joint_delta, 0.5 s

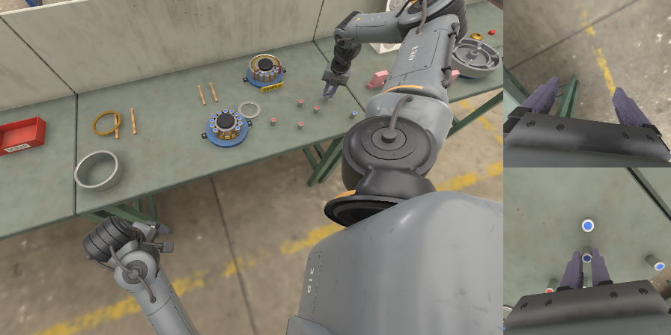R joints 69 108 -115 64 -50 24 -31, 57 -816 48, 0 0 -100, -99 11 0, 19. L joints 22 -10 -36 91 12 -115 26, 462 -35 85, 0 0 -100, 0 100 0, 94. Torso joints 443. Base. Head -73 64. Camera 178 -59 735, 12 -42 -90, -96 -29 0

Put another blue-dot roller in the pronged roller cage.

R469574697614345423497490 L500500500499500501500500 T501
